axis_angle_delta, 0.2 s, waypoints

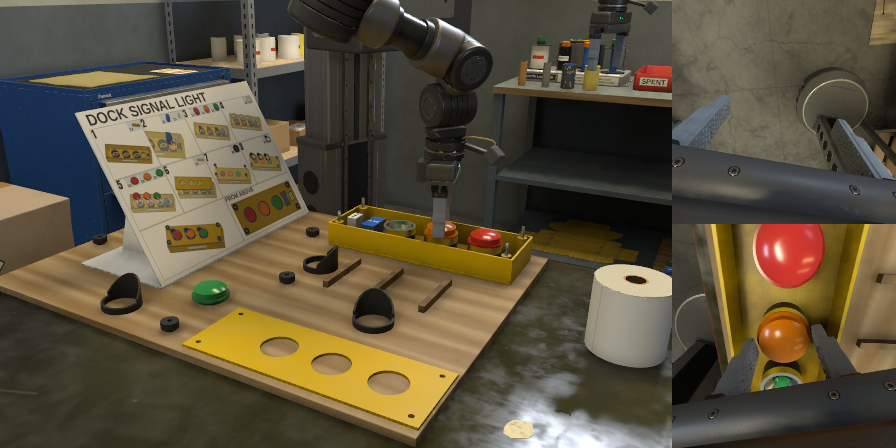R 423 -252 71, 0 0 -100, 55 -84 0, 58. L 321 462 284, 0 0 -100, 0 -100 0, 110. Base. Camera 1095 -1083 458, -71 62 -34, 66 75 0

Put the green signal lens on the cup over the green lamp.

right position: -0.2 -0.6 2.6; rotation: -0.37 0.42 0.83 0.2
left position: 0.0 0.0 0.0
